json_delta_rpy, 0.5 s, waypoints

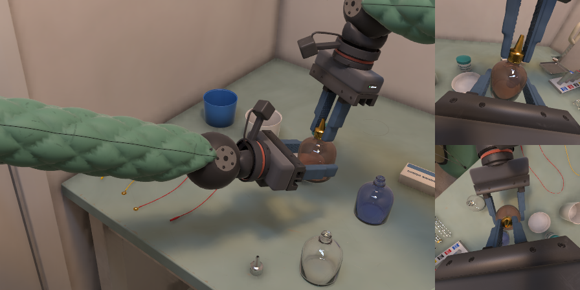R 648 -660 191, -4 26 -96, 98 18 0, 21. L 648 -657 131, 13 -96 -26, -99 -13 0, 62. Camera 37 -273 660, 77 -25 -59, -30 -95 3

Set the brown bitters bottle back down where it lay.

{"right": {"position": {"x": 0.7, "y": 2.2, "z": 0.7}, "rotation": {"roll": -0.2, "pitch": 0.1, "yaw": 58.6}, "grip": 0.00}, "left": {"position": {"x": 0.8, "y": 1.4, "z": 0.8}, "rotation": {"roll": -0.2, "pitch": 0.1, "yaw": -0.4}, "grip": 0.48}}
